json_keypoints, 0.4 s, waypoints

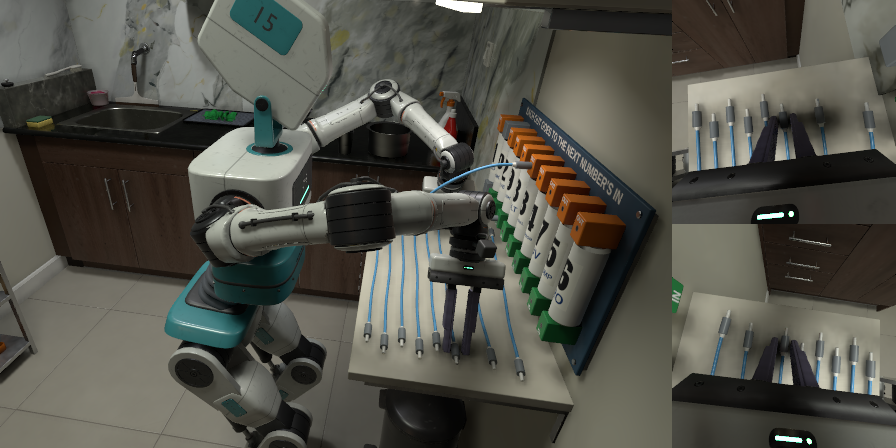R 491 -257 16, 0 -42 -91, -100 1 0, 23. L 493 231 16, 0 42 -91, 100 0 0, 23. Base. Camera 326 -859 582, -10 87 -48, 99 14 4
{"right": {"points": [491.1, -206.6, 124.7, 512.4, -257.6, 16.0, 469.2, -257.2, 15.9]}, "left": {"points": [492.8, 180.2, 124.7, 514.9, 230.9, 16.0, 471.7, 231.1, 15.9]}, "base": [0.0, 0.0, 0.000]}

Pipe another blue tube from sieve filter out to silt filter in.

{"right": {"points": [491.2, -207.2, 122.7, 501.1, -257.3, 13.7, 480.9, -257.3, 13.7]}, "left": {"points": [493.0, 180.4, 122.6, 503.1, 230.9, 13.7, 482.9, 231.0, 13.8]}, "base": [0.8, 0.0, 0.000]}
